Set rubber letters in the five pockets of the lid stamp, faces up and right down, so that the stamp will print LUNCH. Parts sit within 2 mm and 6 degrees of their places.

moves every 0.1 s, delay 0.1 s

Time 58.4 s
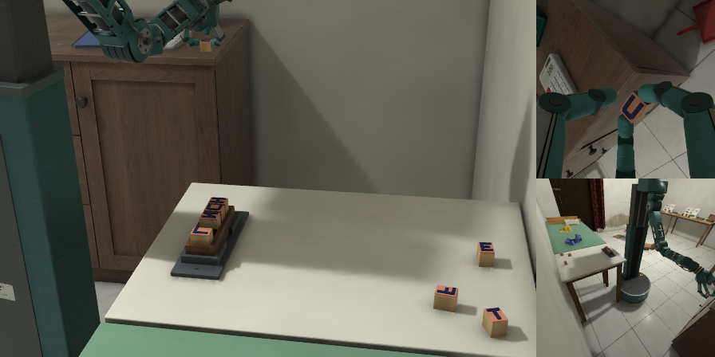C526 R453644758505575566494566425029t500480650i521512652m479512652e423613647

B489500498
B478500495
B467500493
B457500490
B448501488
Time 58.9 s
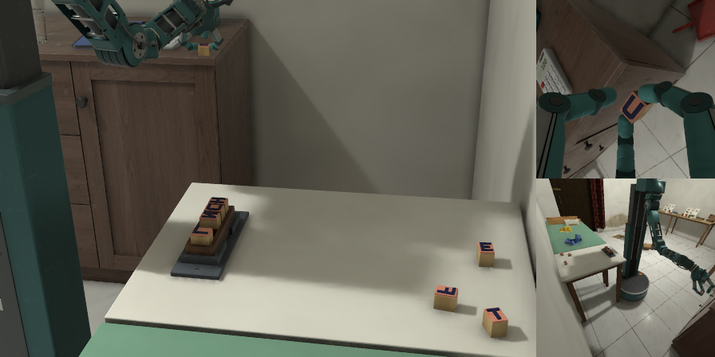C526 R452644749506576565493566425029t500480650i521512652m479512652e421613639

B441501486
B436501486
B432501486
B429501485
B428501485
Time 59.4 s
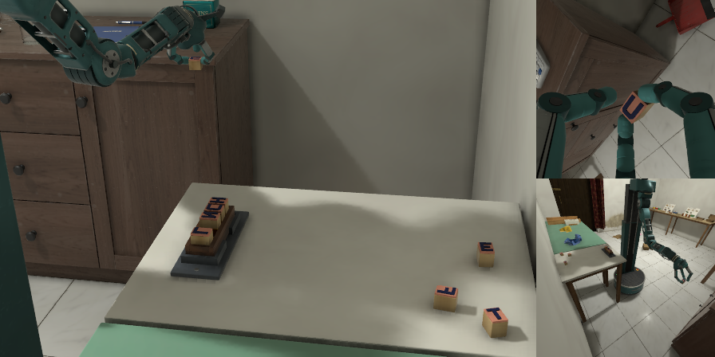C526 R449644715510575565489566425029t500480650i521512652m479512652e413613610

B430501485
B434501485
B440501487
B446501489
B454500491
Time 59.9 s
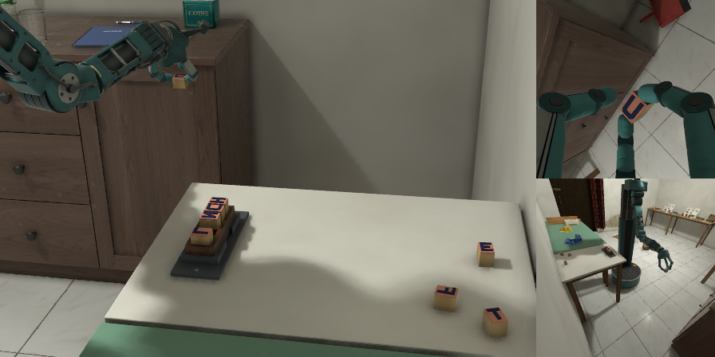C526 R444644680513575565485566426029t500480650i521512652m479512652e401613576

B464500493
B474500494
B485500495
B495500495
B501500484
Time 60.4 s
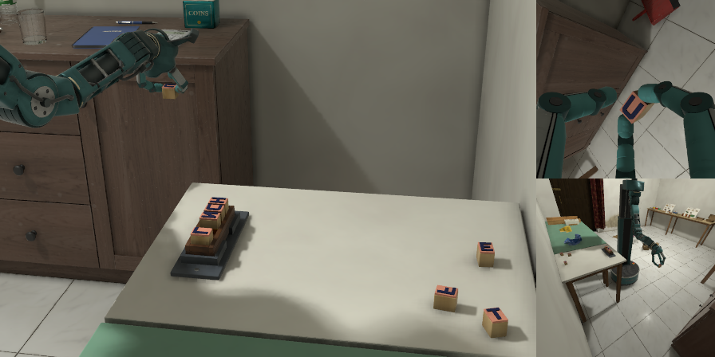C526 R441643665515575564484566427029t500480650i521512652m479512652e395613560

B501500465
R502500499 B500500447
B500500437
R502498497 B500500436
B500500443
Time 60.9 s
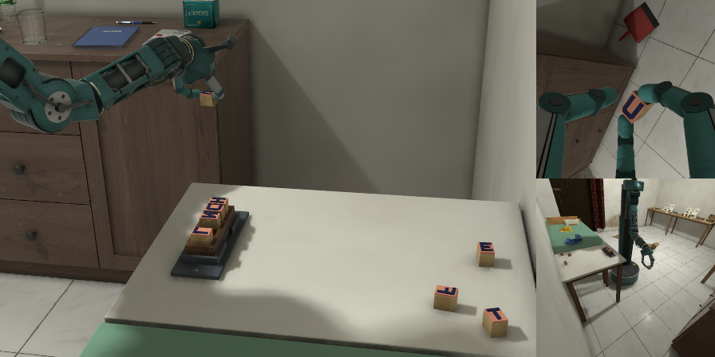C526 R467644651524575561473566430029t500480650i521512652m479512652e403613554

B500500457
R498501502 B500500476
hold
R497500502
hold
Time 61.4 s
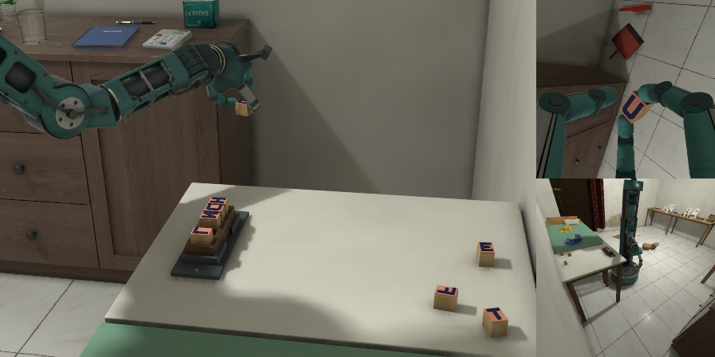C526 R483644638530575558465566433029t500480650i521512652m479512652e411613547

R500500500
hold
hold
hold
R499500497
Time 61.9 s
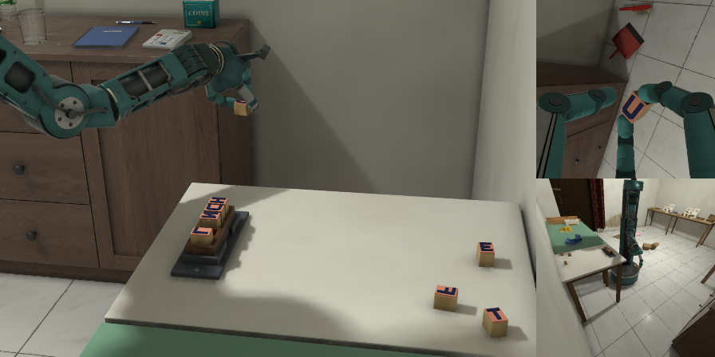C526 R482644639530575558465566433029t500480650i521512652m479512652e411613548

R498499482500499500500
R496498464500497500500
R495497449500496500500
R494497443500496500500
R494497442500496500500
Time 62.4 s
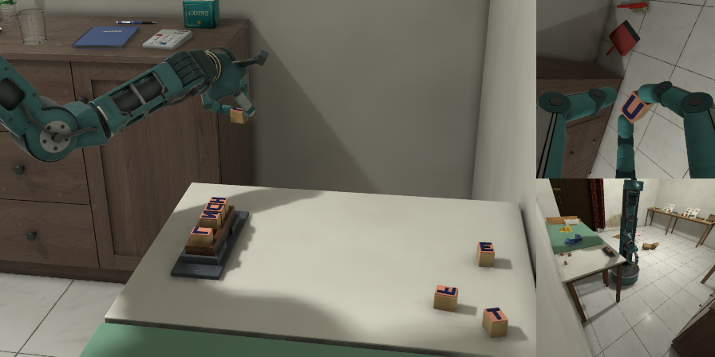C526 R481643623528575559468566432029t500480650i521512652m479512652e407620539

R493497442500496500500
R493497442500496500500
R494497442500496501500
R495497442499496501500
R494497442499496500500
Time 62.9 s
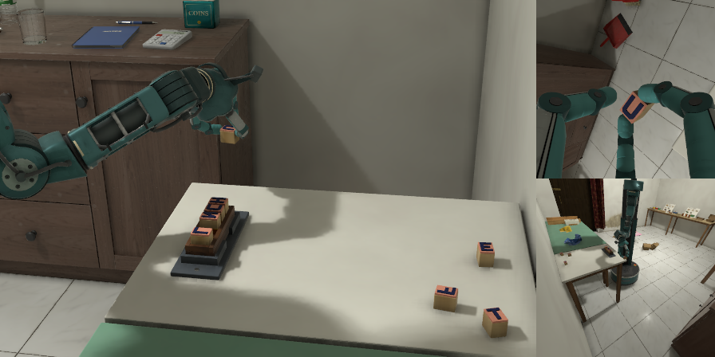C526 R477642593524575561473566430029t500480650i521512652m479512652e400627523

R494498441500496500500
R494498442500496500500
R494497442500496501500
R494497442499496501500
R495497441499496500500
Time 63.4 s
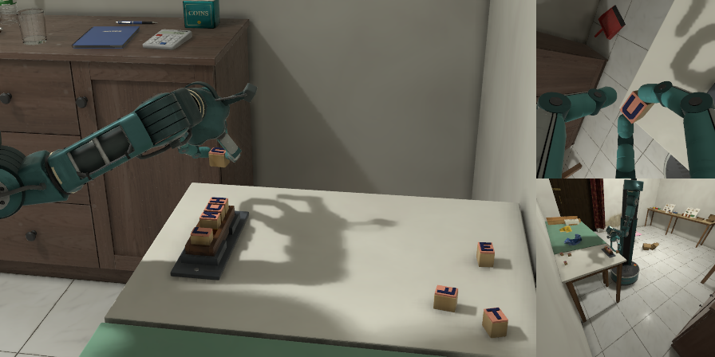C526 R474640563520575563478566428029t500480650i521512652m479512652e396630512

R495497441499496500500
R494498441500496501500
R494499442500496501500
R495502447500496500500
R496505454499496500500
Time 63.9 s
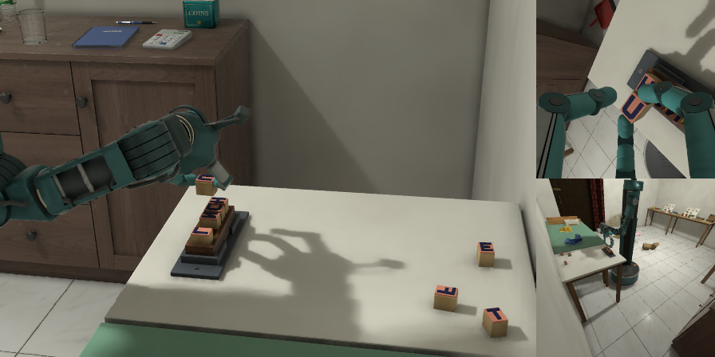C526 R471639533516575564482566427029t500480650i521512652m479512652e398629503

R498510468499496501500
R499512482499496501500
R500509493
hold
hold
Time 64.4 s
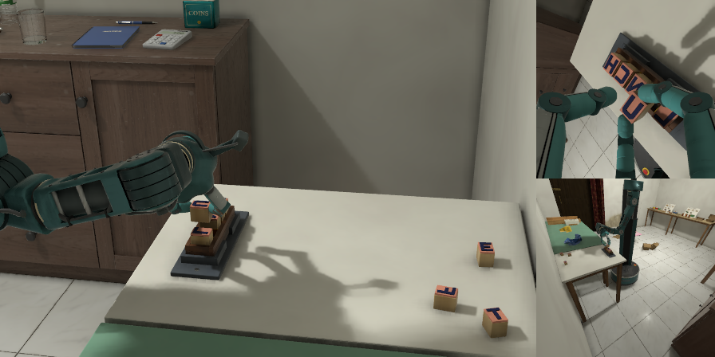C526 R470644522512576564486565425029t500480650i521512652m479512652e401627497

hold
hold
R500500500
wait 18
R503500499
R505502498
R504507498
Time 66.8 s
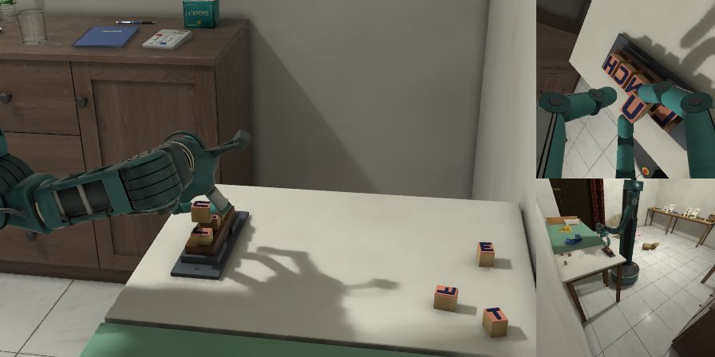C526 R471644521512576564486565425029t500480650i521512652m479512652e402627497

R502513499
R500513500
R499509500
R499506500
R500506500
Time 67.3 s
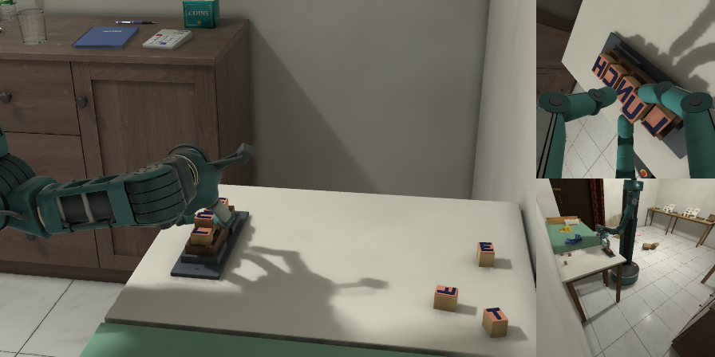C526 R471649521512576564486565425029t500480650i521512652m479512652e402627496

R500508500
R500508500
R500505500
hold
hold
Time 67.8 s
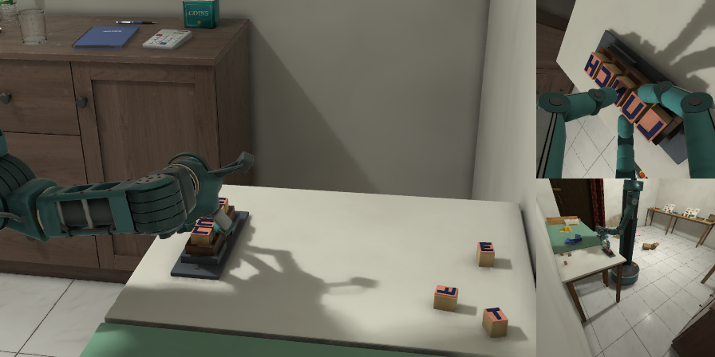C526 R471652521512576564486565425029t500480650i521512652m479512652e401627497

Rt500499500m506497498
Rt500497501i497498499m502499499
Rt500493501i502501500m498501500
Rt500492502i504502501m497502501
Ri504502501m497502501
hold
R500498500t500495500i504502500m496503500
R500492500t500490500i508505500m491505500
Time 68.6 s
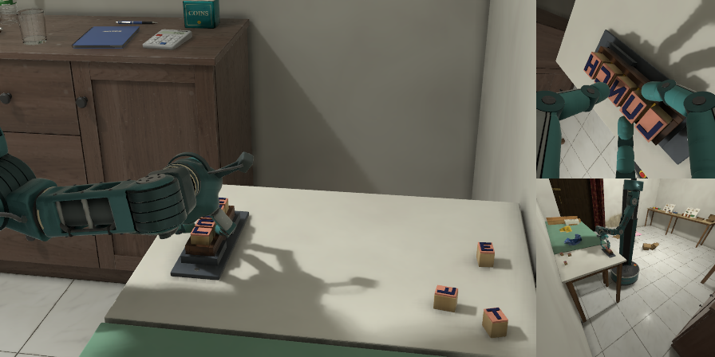C526 R471652521512576564486565425040t500472652i525514652m475514653e401627497

R500484500t500486500i512507500m488507500
R500476499
R499469496
R498463490
R497461485
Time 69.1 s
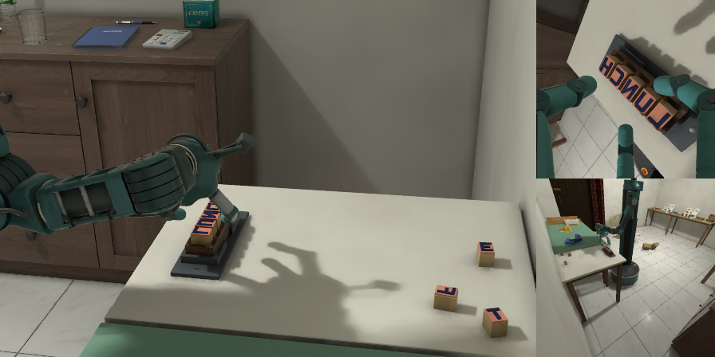C526 R471643520512576564486565425068t500457652i537521653m463521653e403626496

R496463481
R496469480
R496477482
R497485488
R499493494
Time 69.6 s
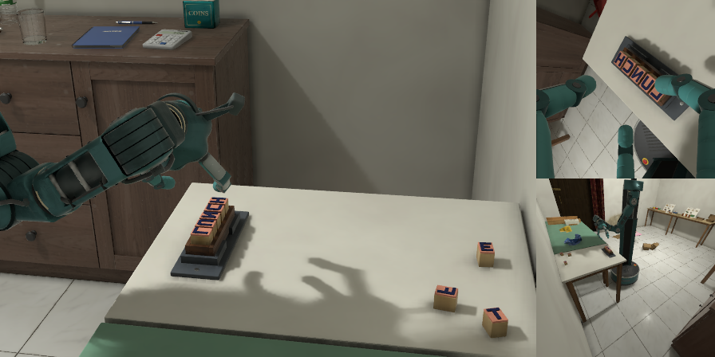C526 R469626511513576564486565425070t500457652i538522653m463522653e408622490

hold
hold
hold
hold
hold
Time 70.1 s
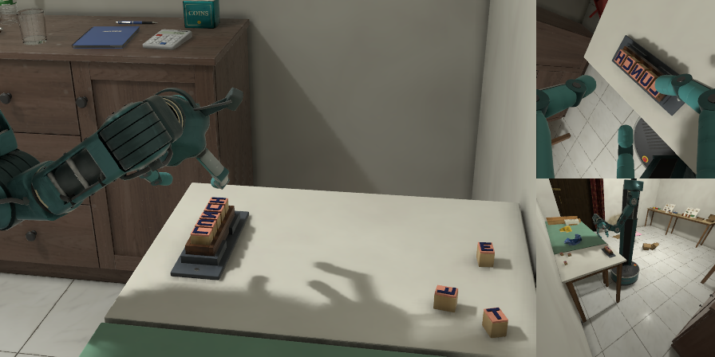C526 R469624510512576564486565425070t500457652i538522653m463522653e409622488

hold
hold
hold
hold
hold
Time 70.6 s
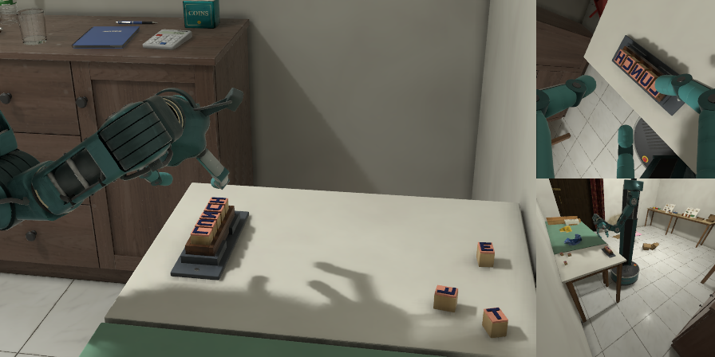C526 R469624510512576564486565425070t500457652i538522653m463522653e408622488

done
